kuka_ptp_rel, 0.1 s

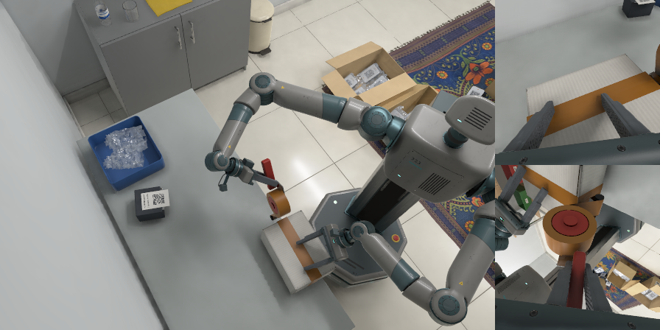R joints 69 83 -75 93 -42 104 28, 382 -458 247, -43 70 -58, -39 -72 -57, 22. L joints 81 3 -105 114 -151 69 84, 527 -212 131, 52 -49 -70, -68 -73 0, 90. Torso joints 794. Base. Camera 982 -238 1624, -39 -22 -89, -55 83 4

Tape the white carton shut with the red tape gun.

R: PTP_REL {A1 0.51, A2 -0.02, A3 0.43, A4 -1.07, A5 0.09, A6 1.39, A7 0.03}
R: GRIP(0.0)
L: GRIP(90.4)
